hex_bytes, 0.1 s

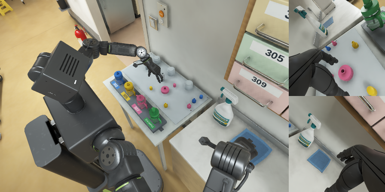R 204 620 187, 0 100 0, 80 0 60, 81, tips 13 -10 103, 18 89 104, 3 90 105, -11 90 102, -24 88 86. L -61 893 784, -1 100 0, -78 0 63, 81, tips 13 10 103, 19 -84 106, 5 -89 105, -8 -34 55, -18 -32 50. Base. Camera 1009, -12 80 58, 99 15 0

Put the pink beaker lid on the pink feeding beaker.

7FB8028028008008000008008008008008008008008008008008008008008008007D77628CA8028057C5000800800800800800800800800800800800800800800800800800800
